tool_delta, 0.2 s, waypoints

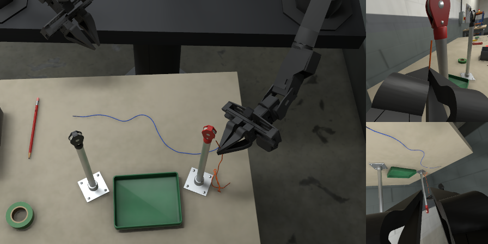R -170 994 703, 68 48 -55, 61 5 79, 14. L 124 967 417, -71 9 -70, -61 42 67, 0. Camera 1178, 4 89 45, 100 -4 0

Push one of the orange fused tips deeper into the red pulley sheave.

R500500500500500500500
